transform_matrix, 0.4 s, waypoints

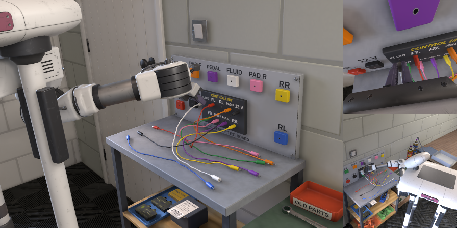R 846 -170 132, 66 -25 -71, -35 -94 0, 11. Camera -344 -784 572, 79 51 -34, 52 -85 -7
matrix: 0.667 -0.353 0.656 0.846 -0.254 -0.936 -0.245 -0.170 0.700 -0.003 -0.714 0.132; gripper: 0.011

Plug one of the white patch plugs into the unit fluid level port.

matrix: 0.666 -0.354 0.657 0.849 -0.254 -0.935 -0.247 -0.171 0.702 -0.002 -0.712 0.132; gripper: 0.000
